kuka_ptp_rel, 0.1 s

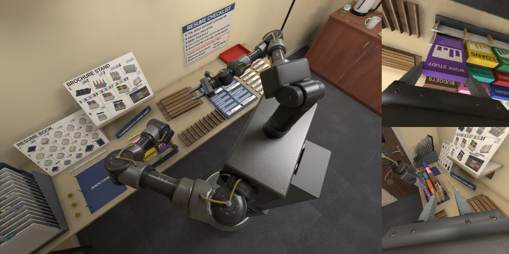R joints 74 71 -104 132 -1 -18 -112, 486 -216 363, 61 67 -43, 76 -65 7, 44. L joints 86 16 -110 106 -60 -33 155, 535 70 228, 40 -15 -90, 34 94 0, 95. Torso joints 922. Base. Camera 120 348 1184, 28 -40 -87, -85 -53 -3

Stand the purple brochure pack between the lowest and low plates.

R: PTP_REL {A1 0.24, A2 0.14, A3 0.07, A4 0.14, A5 -0.25, A6 0.03, A7 0.24}
L: PTP_REL {A1 -1.02, A2 -0.27, A3 -1.24, A4 -1.35, A5 2.13, A6 -0.58, A7 -1.52}
L: GRIP(84.8)
SET_torso({t1 -1.6})
